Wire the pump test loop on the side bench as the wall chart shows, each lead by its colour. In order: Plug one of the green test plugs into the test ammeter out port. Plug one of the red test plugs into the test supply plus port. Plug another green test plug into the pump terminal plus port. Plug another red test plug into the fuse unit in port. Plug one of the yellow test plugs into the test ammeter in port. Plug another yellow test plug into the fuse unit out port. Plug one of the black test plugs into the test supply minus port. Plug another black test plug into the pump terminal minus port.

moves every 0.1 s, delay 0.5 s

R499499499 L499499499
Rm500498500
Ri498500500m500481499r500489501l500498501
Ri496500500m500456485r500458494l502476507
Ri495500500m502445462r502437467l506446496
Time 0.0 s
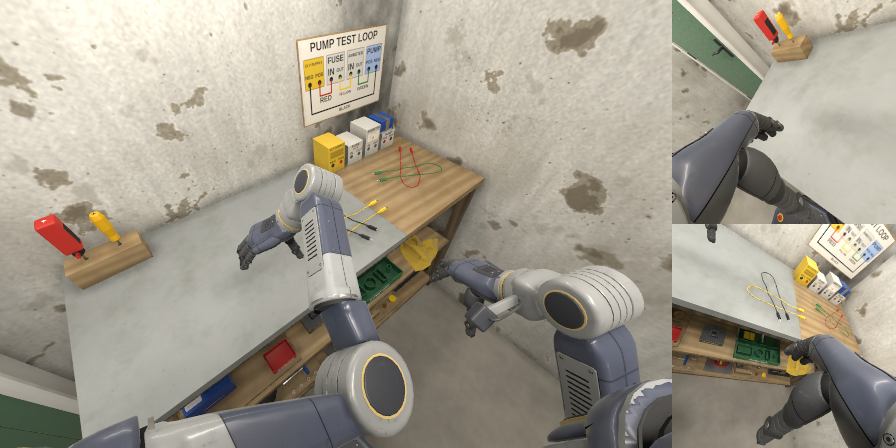C546 R558619312497600501471498596096t515488623i521606624m504606625r487607622l472604602e591626241 L465622343501600501600499504096t515512623i521394624m504394625r487393622l472396602e509591269

Rm502459456r503450448l507439468
Ri498500500m502483469r502477457l505462455
Rl501489465
Rm500499494l500500486
Rm500500496r500500498l500501494
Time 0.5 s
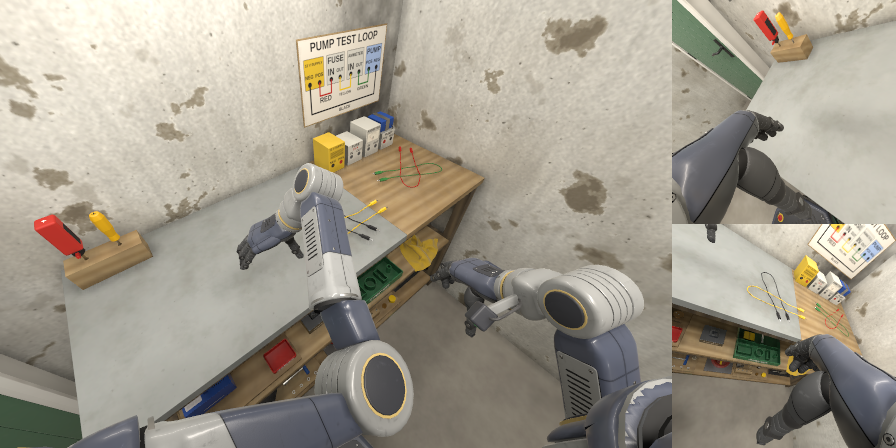C546 R558618312497600501471498596086t515488623i518605624m504572617r487577620l473589608e591625242 L465622343500600500600499504096t515512623i521394624m504394625r487393622l472396602e509590269

Rm500500497r500500498 B500499501
Rr500500498 B501495504
Rr500500498 B502490508
B503485513
B504481517
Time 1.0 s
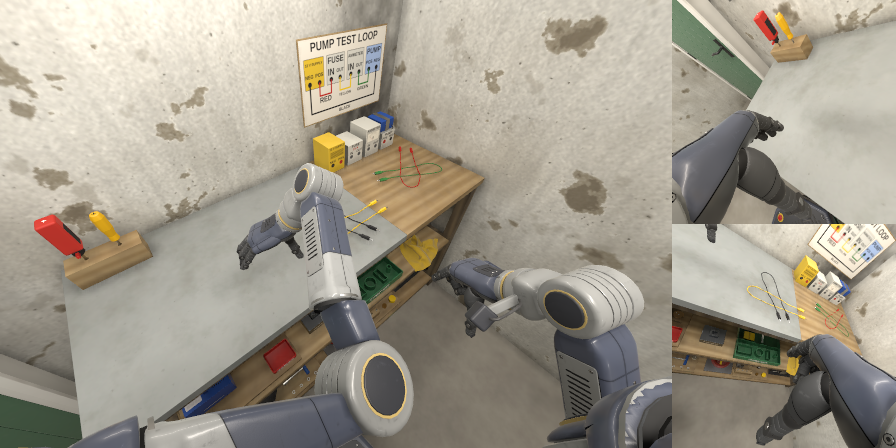C546 R558618312497600501471498596072t515488623i515605624m506544576r490539570l478538562e591625242 L465622343501600500600499504096t515512623i521394624m504394625r487393622l472396602e509590269

Rr500501499 L501500499 B505476520
R500500499 B506471524
Rr500501499 B507467528
B508463532
B509459535
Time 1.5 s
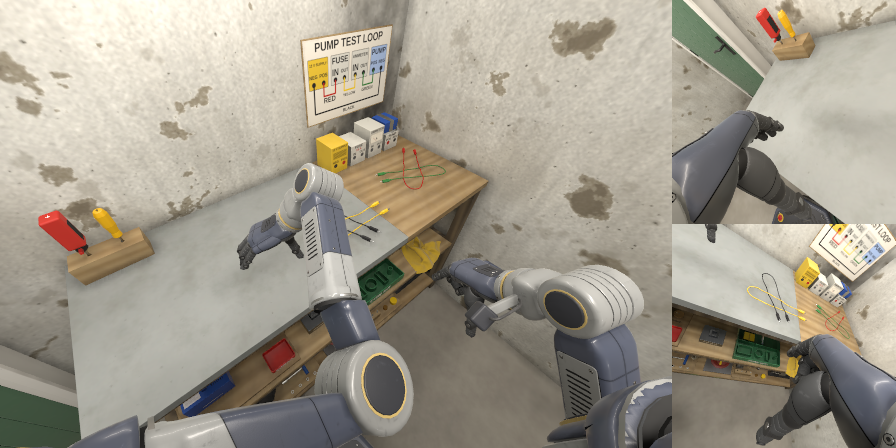C546 R558618312497600501471498596072t515488623i515605624m506544575r490539568l478539560e591625242 L466622343501600500600499504096t515512623i521394624m504394625r487393622l472396602e510590269

B510455538
B511452541
B512449544
B512446547
B513443549
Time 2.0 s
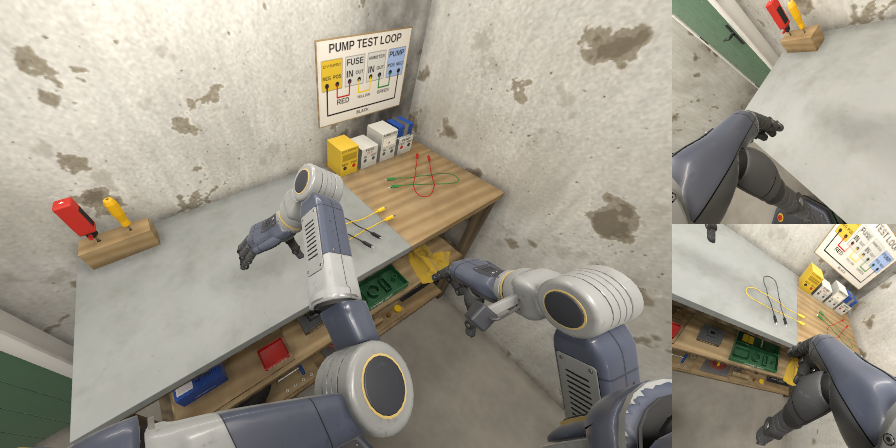C546 R558618312497600501471498596072t515488623i515605624m506544575r490540566l478539560e591625242 L466622343501600501600499504096t515512623i521394624m504394625r487393622l472396602e510591269

B514440551
B515438552
B515437554
B515436555
B515435556
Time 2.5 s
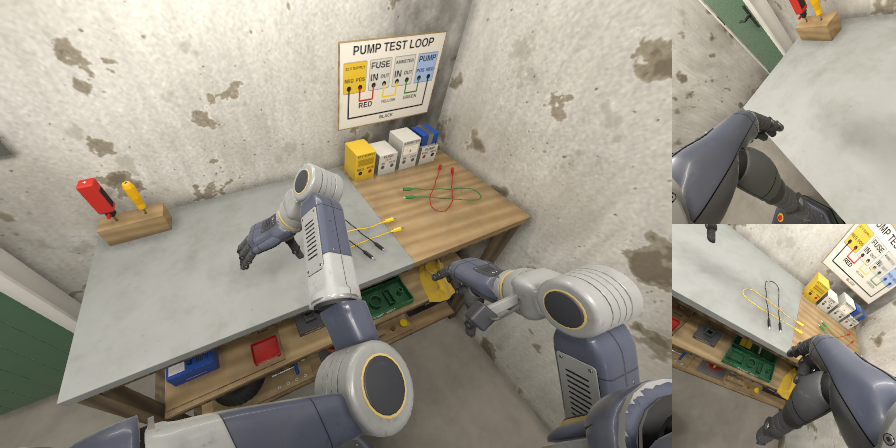C546 R558619312497600501471498596072t515488623i515605624m506544575r490540566l478539560e591625242 L465622343501600500600499504096t515512623i521394624m504394625r487393622l472396602e510591269

B516435556
B516435557
B516435557
B515435556
B515435555
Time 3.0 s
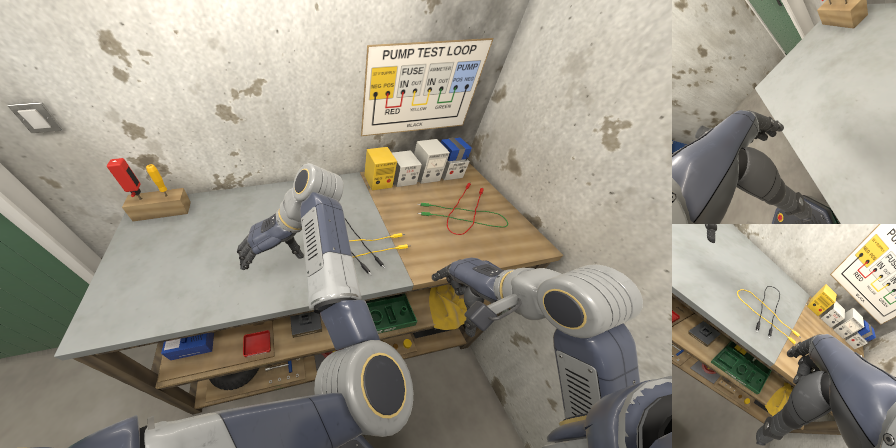C546 R558619312497600501471498596072t515488623i515605624m506544575r490540566l478539560e591625242 L465622343501600500600499504096t515512623i521394624m504394625r487393622l472396602e509591269

B515437554
B515439553
B514440551
B513442549
B512445547
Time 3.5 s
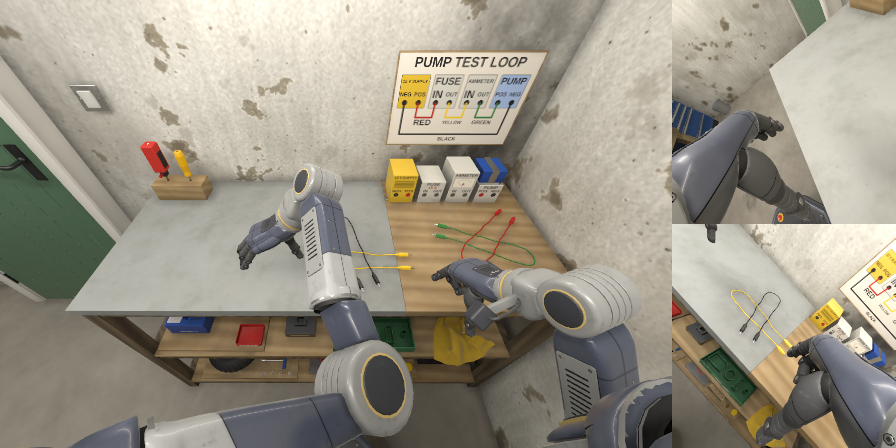C546 R558619312497600501471498596072t515488623i515605624m506544575r490540566l478539560e591625242 L465623343501600500600499504096t515512623i521394624m504394625r487393622l472396602e509591269

B512448545
B511451542
B510455539
B509459535
B509462532
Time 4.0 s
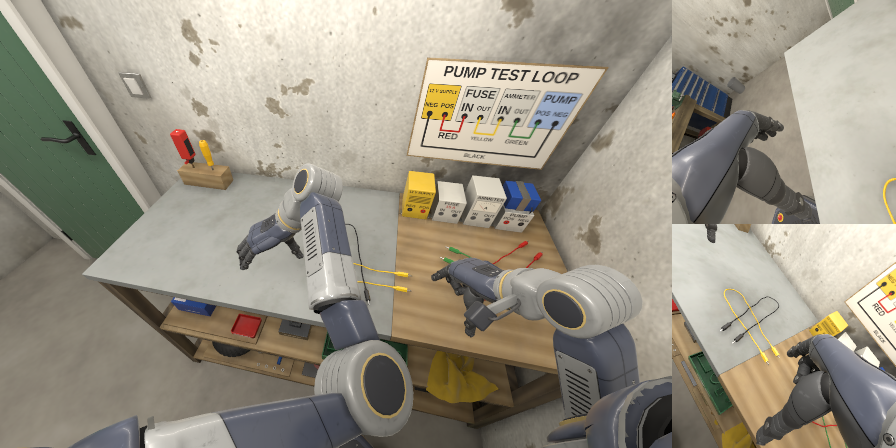C546 R558619312497600501471498596072t515488623i515605624m506544575r490540566l478539560e588625239 L465623343501600500600499504096t515512623i521394624m504394625r487393622l472396602e507591268

B507466529
B506471525
B505475521
B504479518
B503484514
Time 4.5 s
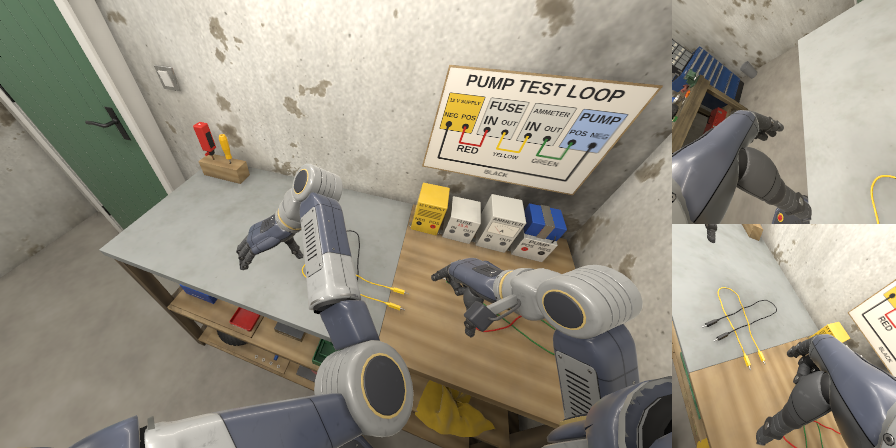C546 R558619312497600501471498596072t515488623i515605624m506544575r490540566l478539560e590625242 L465622343501600500600499504096t515512623i521394624m504394625r487393622l472396602e509591269

B502490509
B501494505
hold
hold
hold
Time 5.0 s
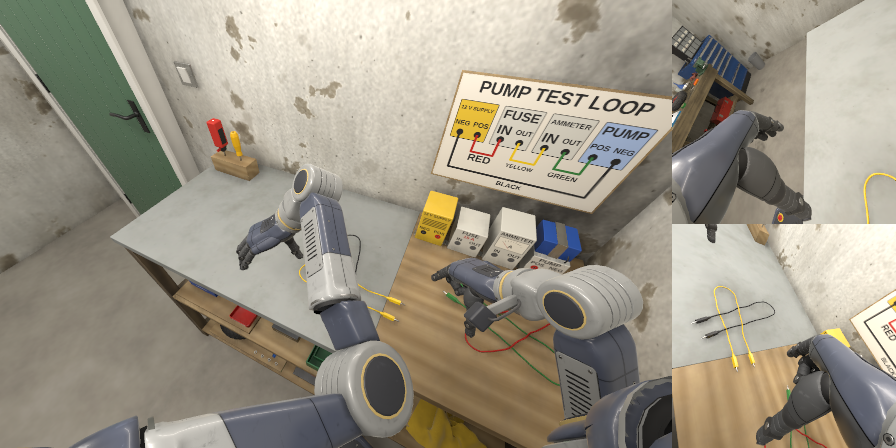C546 R558619312497600501471498596072t515488623i515605624m506544575r490540566l478539560e589625241 L465622342500600500600500504096t515512623i521394624m504394625r487393622l472396602e508591268

hold
hold
R503505502500506500500t500507502i500493502
R507511505500512501500t500512501i500489501
R511517508500519501500t500511501i500489501
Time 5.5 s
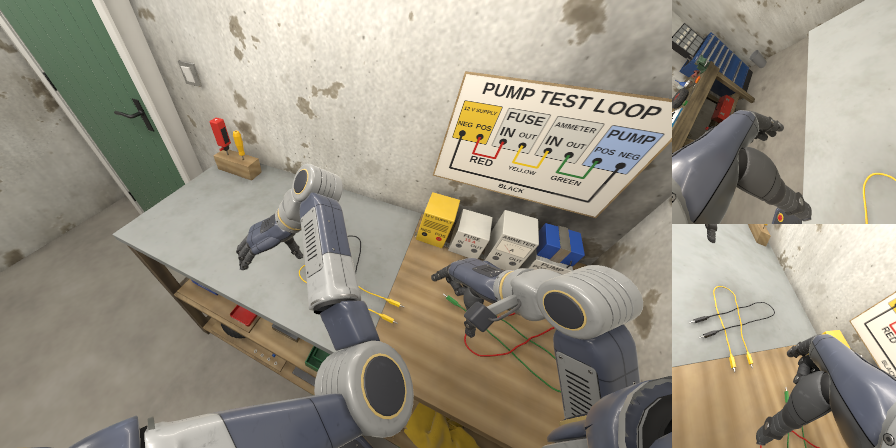C546 R558618312497600501471498596072t515488623i515605624m506544575r490540566l478539560e591625242 L465622342501600500600499504096t515512623i521394624m504394625r487393622l472396602e510591269

R514521510500523501500t500510499i500488495
R512518509500520501500t500509494i500488488
R509513506500515501500t500511488i501487483
R507511505500512501500t501511483i501490487
R507510505500512500500t501510487i501490494e501499494
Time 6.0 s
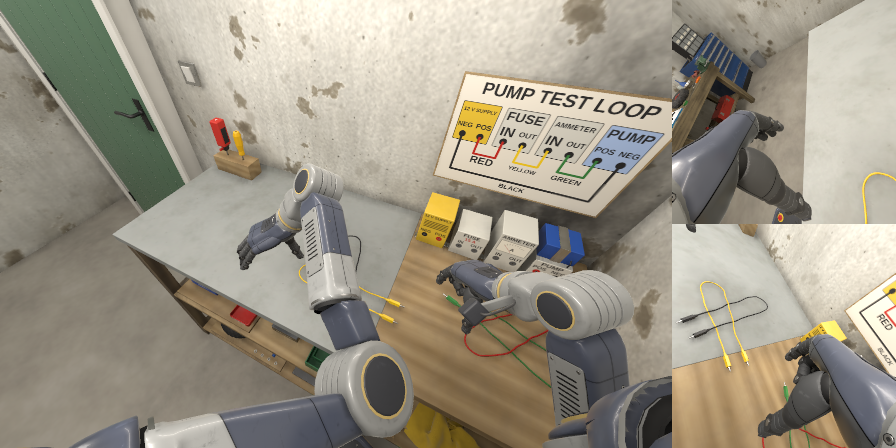C546 R561623315496600502487498599056t515499625i516594625m506544575r490540566l478539560e583629238 L465622342500600500600499504096t515512623i521394624m504394625r487393622l472396602e509591269

R507511505500513500500t501512493i501490499e543484488
R512518507500519501500t500510498i500495500e554478487
R517525511501525502500t501510500i501495500e533485495
R518527513501529502500t499499500i500497499m500500499r500500499l501500499e517493503
R516526513501529502500t500505498i501490496m500500497r500500497l501500498e514494510
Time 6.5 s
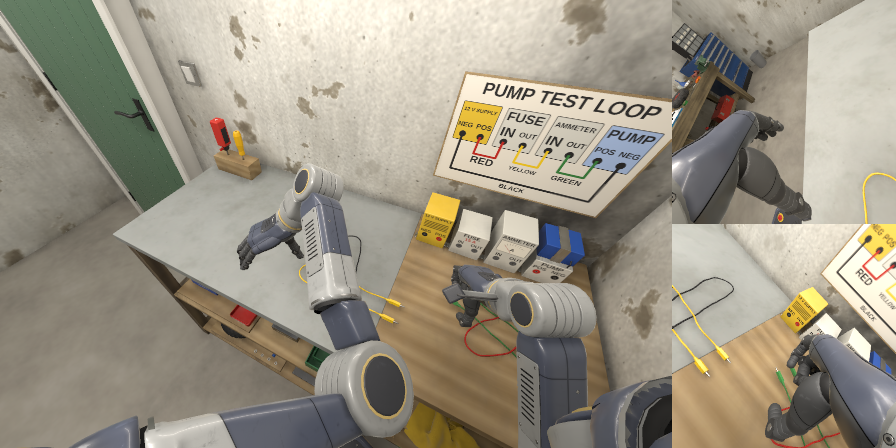C546 R567631319494600503517499599029t517515608i517575608m506544575r490540566l478539560e572632235 L465623342501600500600499504096t515512623i521394624m504394625r487393622l472396602e510591269

R517526514502529502500t500500499i500498500m501500500r501500500l501500500e505499513
R518526514502529502500t501502500m500500501r500500501e488508515
R517525513502529501500t501502499i500498500m500500501r500500501l500500501e478513516
R516523512502527501500t501510496i502490495m500500497r500500497l500500498e477512517
R512518509502521501500t500500501i500502501m500500501r499500500l499500500e478510514
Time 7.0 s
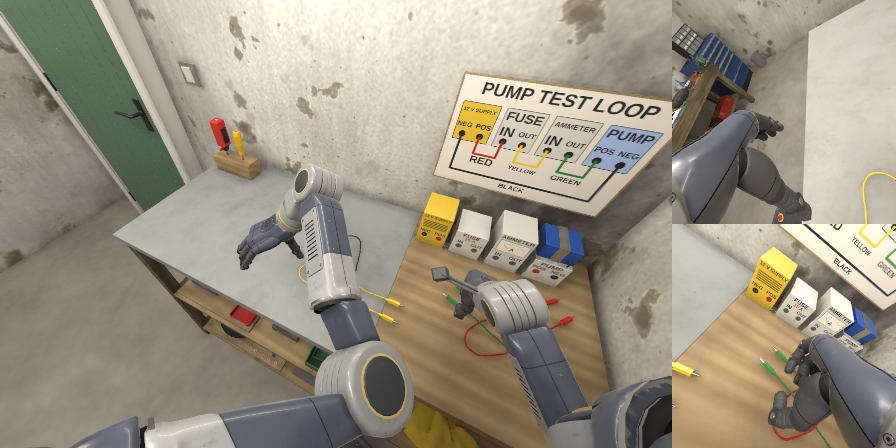C546 R574643325493600505554500584016t517525607i517567607m506544574r490540566l479539560e588626233 L465622343500600500600500504096t515512623i521394624m504394625r487393622l472396602e509591269

R508513505501514500500t500498502i499505502r500500501l500500501e485507510
R503506502501507500500m500500502l500500501
hold
hold
R499499499500500499500
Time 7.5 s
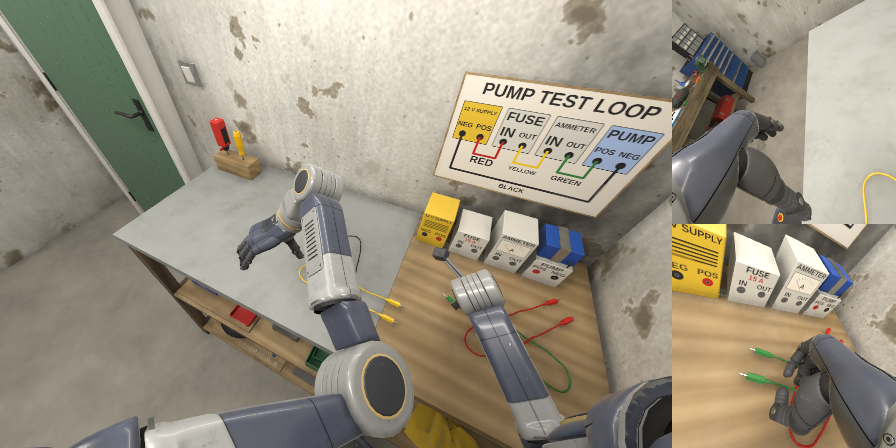C546 R584657333494599511589500546004t518533604i519558604m506544572r490540565l479539559e583629240 L465623342501600500600499504096t515512623i521394624m504394625r487393622l472396602e509591268

hold
hold
hold
hold
R499499498
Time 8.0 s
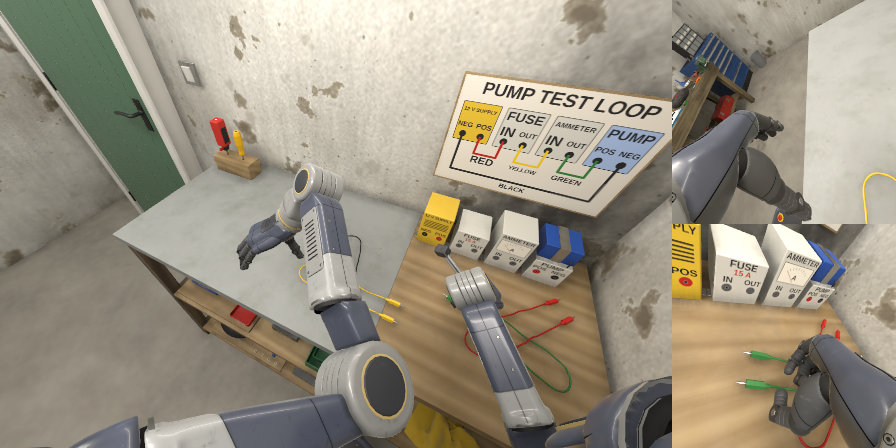C546 R585659334494599513593500538011t518529606i517565608m506543574r490540566l478539560e579631243 L465622342500600500600499504096t515512623i521394624m504394625r487393622l472396602e509591269

R499499497
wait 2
R499499499
hold
R499503501
R497510505
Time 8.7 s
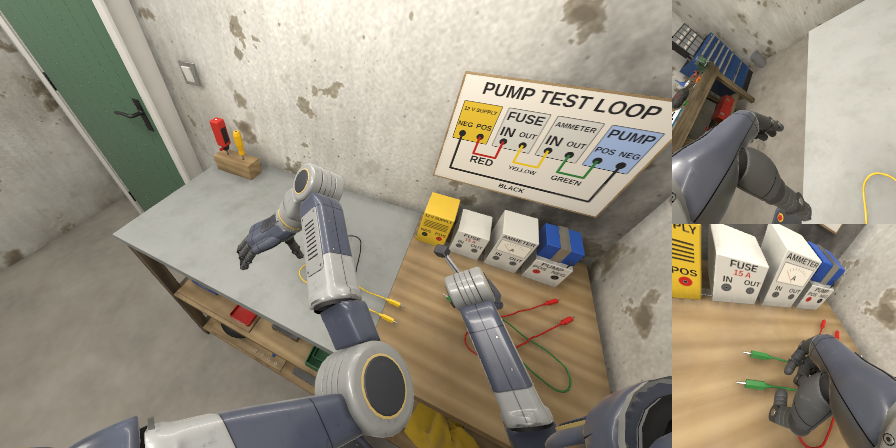C546 R585659334495599513593500538011t518529606i517565608m506543574r490540566l478539560e579631243 L465622342501600500600499504096t515512623i521394624m504394625r487393622l472396602e509591268

R496518508
R496524510
R496524508
R497519505
R498512502e502499502
hold
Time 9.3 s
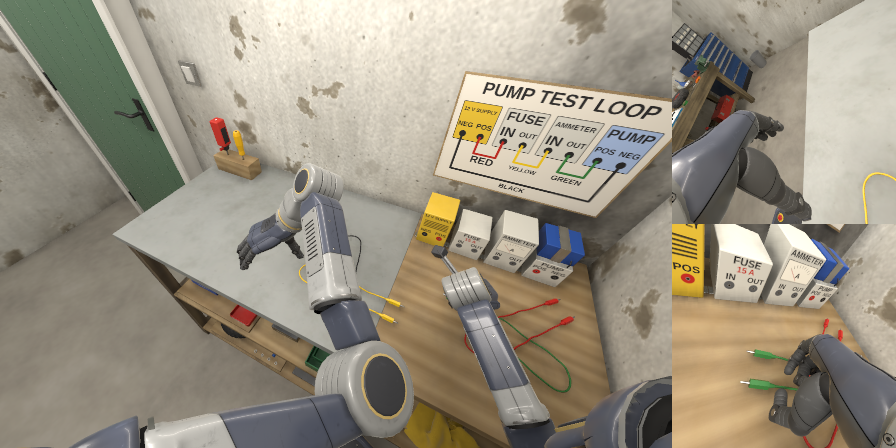C546 R585663336495599513593500538011t518529606i517565608m506543574r490540566l478539560e578631244 L465622342501600500600499504096t515512623i521394624m504394625r487393622l472396602e510591269

R499500499
hold
Rt500505500i501495500
hold
hold
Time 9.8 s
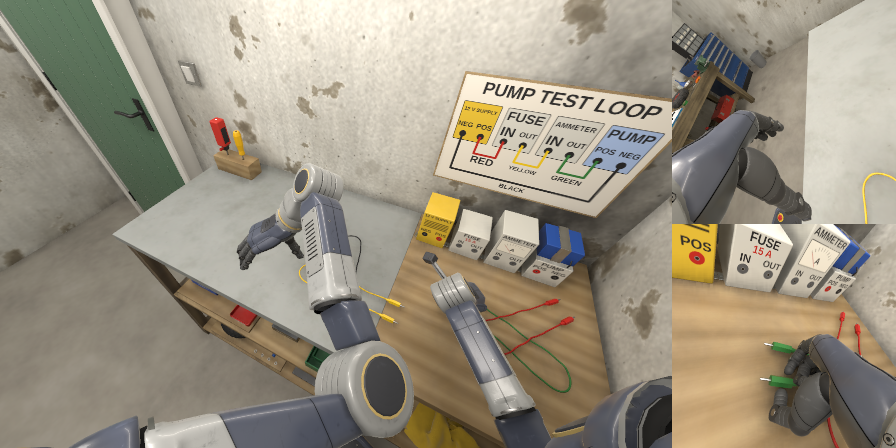C546 R583673339495599513593500538011t518529606i517565608m506543574r490540566l478539560e578631245 L465622342501600500600499504096t515512623i521394624m504394625r487393622l472396602e510591268

Rt500502500i500495500
Rt500497500i500499500
Rt501506496i502492496m500500498r500500498l500500499
Rt502516491i503485490m500500497r500500497l501500497
Rt503522487i504481486m500500497
Ri503483488m500500497r500500497l501501497
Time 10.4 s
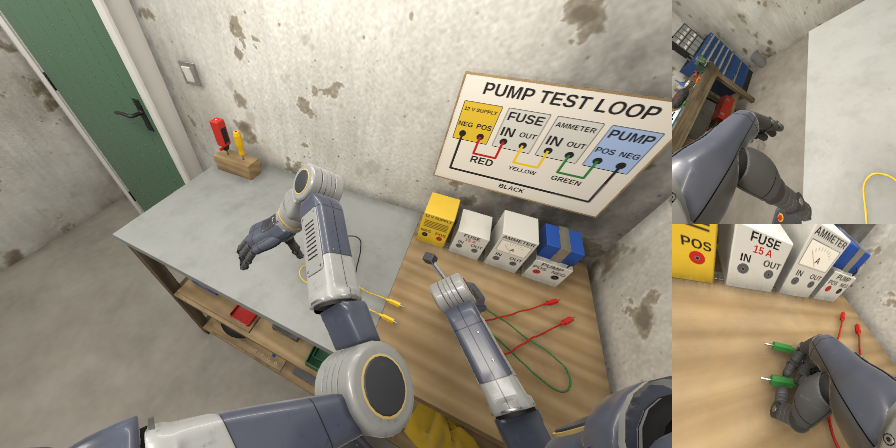C546 R583673339495599513593500538004t518533607i518561608m506543574r490540566l478539560e578631245 L465622342501600500600499504096t515512623i521394624m504394625r487393622l472396602e510591268

Rt502521487i503480487m500500497r500500497
Rt502520488i504480488m500500497r500500497l500500498
Rm500500497r500500497l500500498
Ri504480486m500500497l500500498
R500493499500501501500i505480485m500500497r500501497l500501498
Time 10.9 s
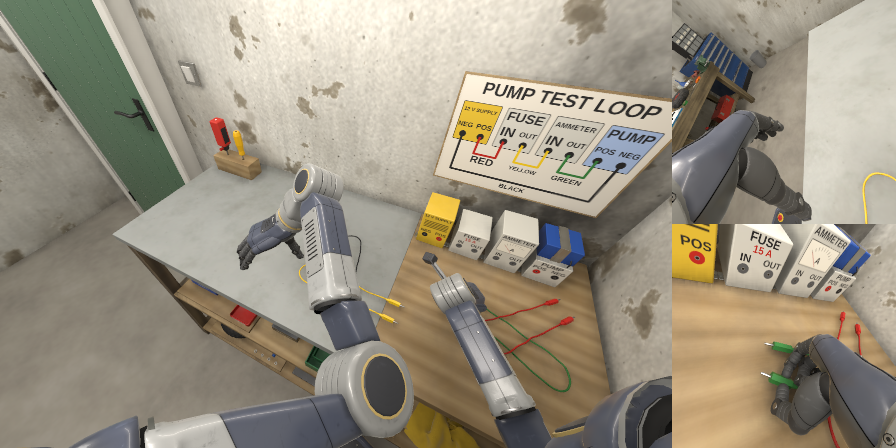C546 R583673339495599513593500538000t519536605i519557606m507543571r490540563l479539557e578631245 L465622342501600500600499504096t515512623i521394624m504394625r487393622l472396602e510591268

R501482499
R510470500500507503500t501520486m500501497l500501498
R523462501499515506500r499501498e523489525
R534462502498522509500e528484531
R540470503499526511500e524483530
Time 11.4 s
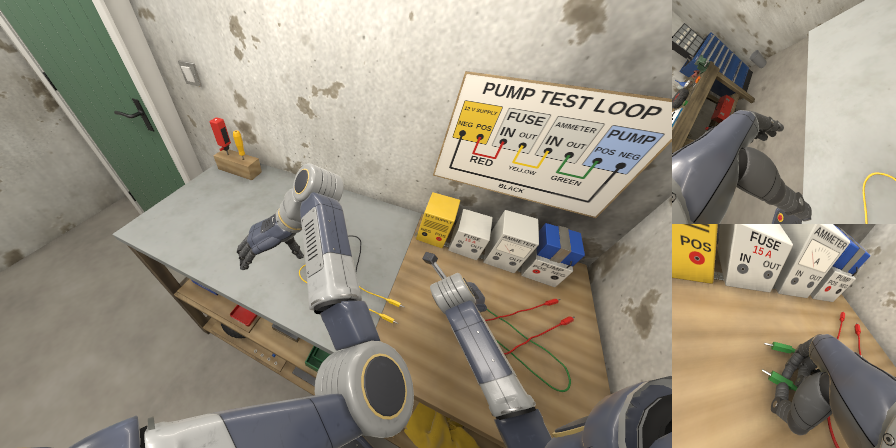C546 R584672339495599513593500537000t519536606i519557607m507544566r490540559l479540553e578631246 L465622342501600500600499504096t515512623i521394624m504394625r487393622l472396602e510591268

R541482502500528512500r500502499l500501499e518485524
R542494501500528511500e514488519
R542506502501527511500e510490515
R541517504503526511500e508491513
R534522506503521508500
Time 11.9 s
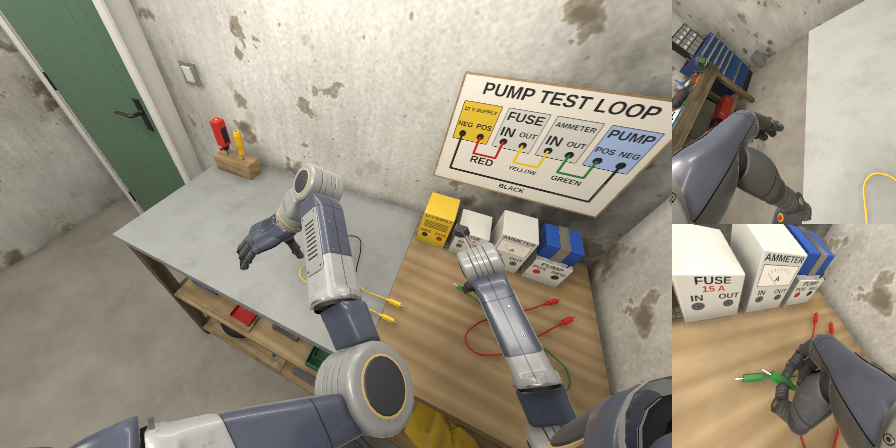C546 R597655340486598514599513507000t519536606i518557607m507545563r490542556l478541551e588625257 L465622342501600500600499504096t515512623i521394624m504394625r487393622l472396602e509591268

R522521508502512504500
R511515507501505501500
hold
R500500499
hold
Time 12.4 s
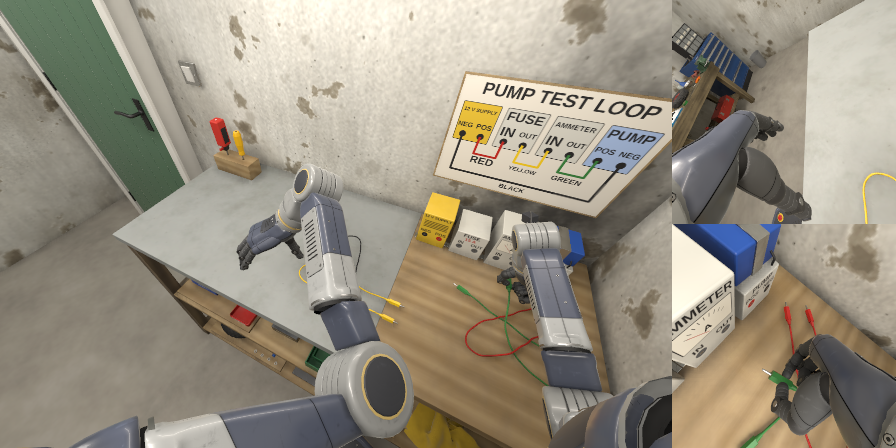C546 R618660343475593526586533462000t519536605i518557607m507545563r490543555l478542550e593620265 L465622342501600501600499504096t515512623i521394624m504394625r487393622l472396602e509591268

hold
R503499507
R506499515499500500500
R508499519499499500500
R509499520499499500500
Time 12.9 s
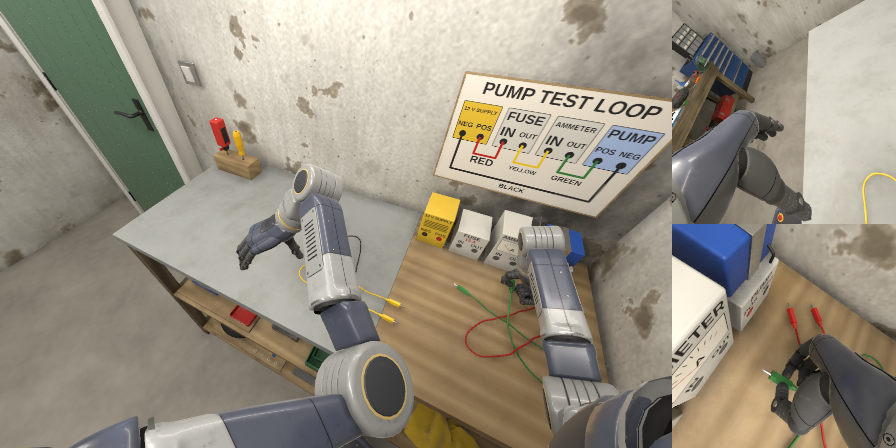C546 R622664345476593528584534458000t519536605i518557607m507545563r490543555l478542550e594619267 L465622342501600500600499504096t515512623i521394624m504394625r487393622l472396602e509591268

R508499517
R506498513500500500500
R504498508t500519487i505479484
R502498505
R501499503
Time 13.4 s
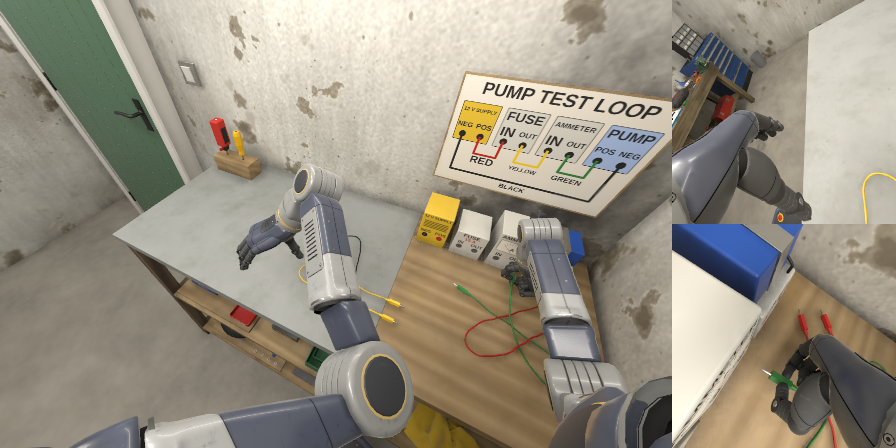C546 R625664353475593526585534459000t519536605i518557607m507545563r490543555l478542550e596614275 L465622342501600500600499504096t515512623i521394624m504394625r487393622l472396602e509591268

R501499503
R501498503
R501498504
hold
hold
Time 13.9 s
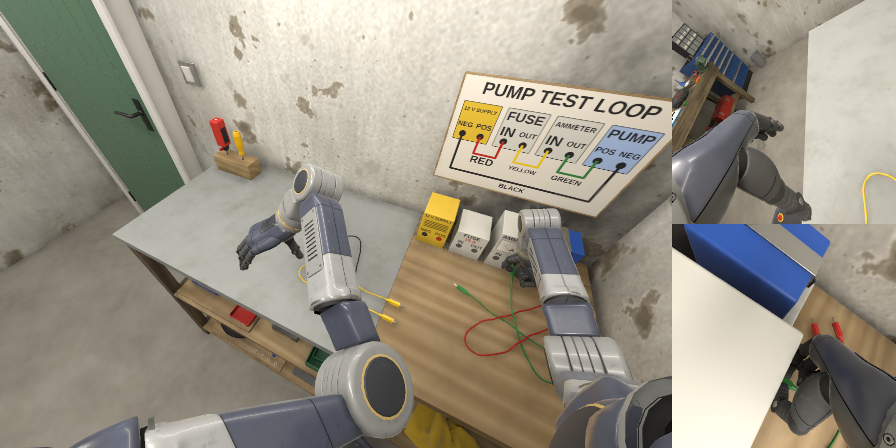C546 R628664358475593525584534458000t519536605i519557607m507545563r490543555l478542550e596610280 L465622342501600500600499504096t515512623i521394624m504394625r487393622l472396602e509591268

hold
hold
R499498502
R500498504
R501497506
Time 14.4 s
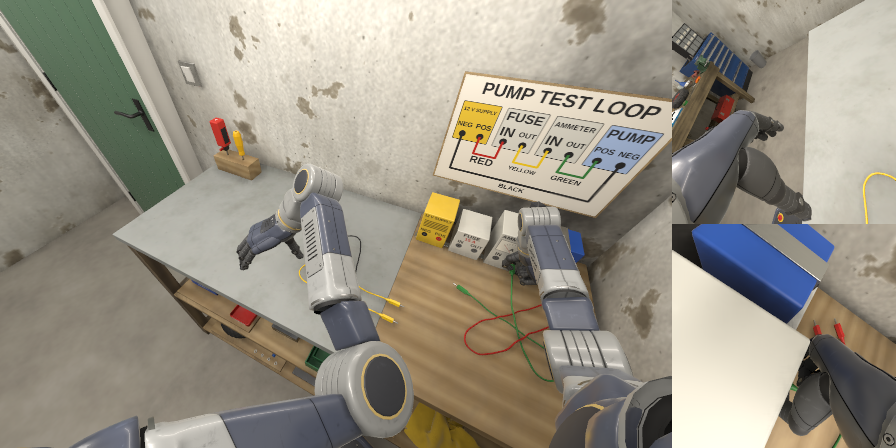C546 R628664359475593525584534458000t518536605i518557608m507545563r490543555l478542550e596609282 L465622342501600500600499504096t515512623i521394624m504394625r487393622l472396602e509591269

R501497508
R501497509
R501497509
hold
hold
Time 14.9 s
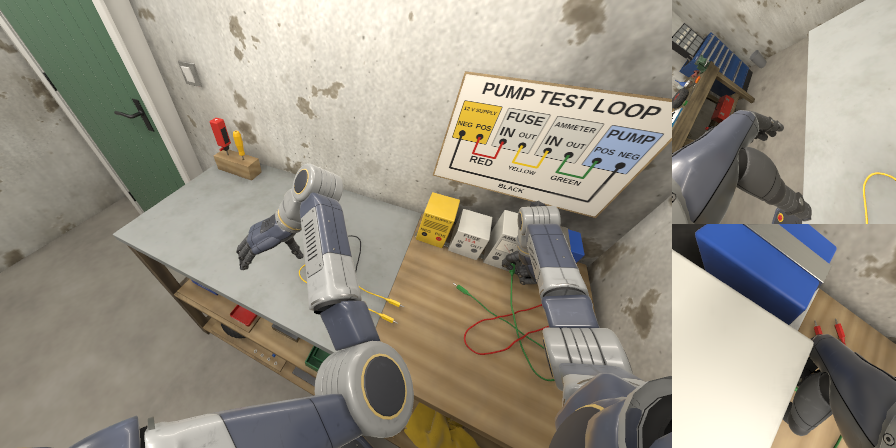C546 R629664360475594525584534458000t518536605i518557608m507545563r490543555l478542550e596608283 L465622342501600501600499504096t515512623i521394624m504394625r487393622l472396602e509591269

hold
R499497504
Rt503515492i504483488
R499498503t501505498i501493497
R499498502t500499500i500501500
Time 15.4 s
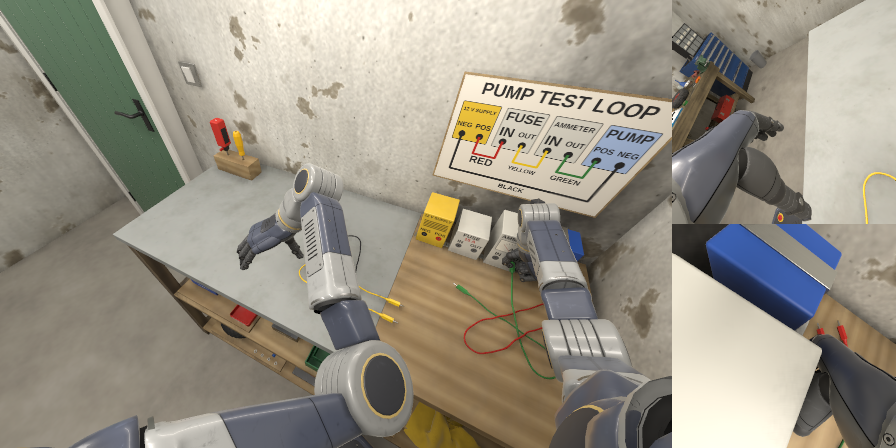C546 R630664362475594525584534458000t515536605i518557608m507545563r490543555l478542550e596606285 L465622343500600500600499504096t515512623i521394624m504394625r487393622l472396602e509591269

R499499501t500498500i500502500
R499500499t500496500i500503500
Rt500495500i499504500
R498498495t501494501i499506500m500499505r500498504l500498504
R499489490499500499500t502497501m500498507l500499503
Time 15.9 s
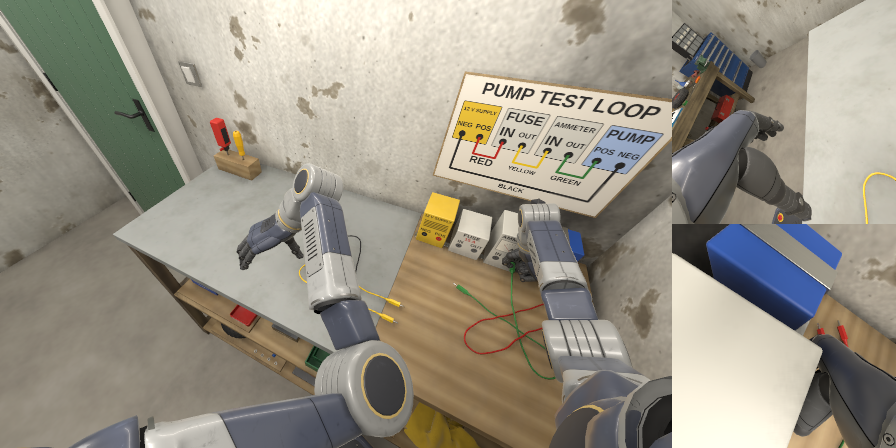C546 R630664362475593526584534458000t515536606i518558608m507545563r490543555l478542550e596607285 L465622343501600501600499504096t515512623i521394624m504394625r487393622l472396602e509591269

R502481483499501497500i500502500m500499508r500498507l501498506e507503489
R511483471497504492500m500500506r500500504l501499502e509505482
R523489459494508487500i500499500m500501504r500500502l500500502
R529498456492509485500r500500502l500500502
R531504459492508485500
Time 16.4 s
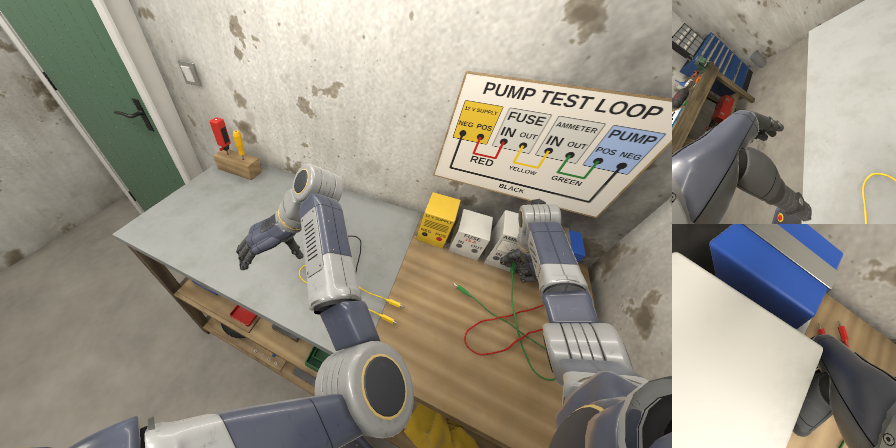C546 R630662360476594525585533458010t516529606i517565608m507543567r490541559l478541553e597608282 L465622342501600500600499504096t515512623i521394624m504394625r487393622l472396602e509591268

R525506468493507488500r500500502
R518505477494505491500m500500501r500500502l500500502
R509502488
Rl501500501
R499499499r500499501
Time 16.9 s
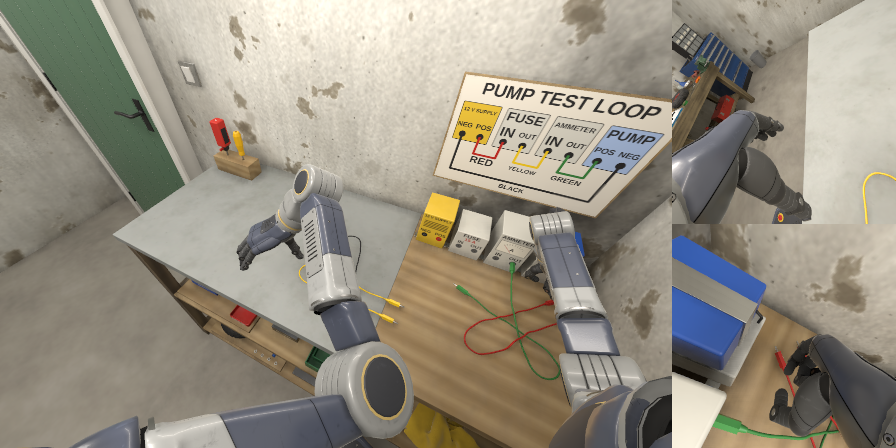C546 R643659341500599517584509446010t517529606i517565608m507544573r490541564l478540557e600612271 L465623342501600500600499504096t515512623i521394624m504394625r487393622l472396602e509591268

hold
R499500500t500496500i500504500
R500505502500501500500t500495500
R502512506
R503518508
R503521507
R502519504
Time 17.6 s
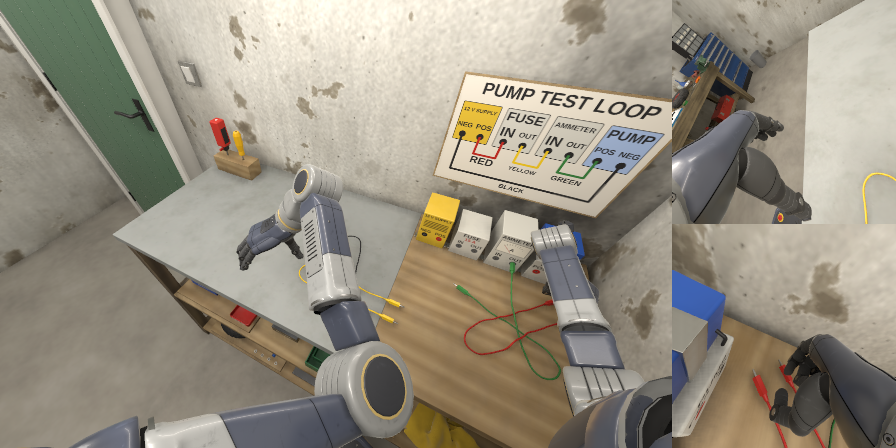C546 R648661334508599511581500442010t517529606i517565608m507544574r490540566l479540559e600613269 L465623342501600500600499504096t515512623i521394624m504394625r487393622l472396602e509591268

R501514502
R500507501
hold
hold
Rt500504500i500495500
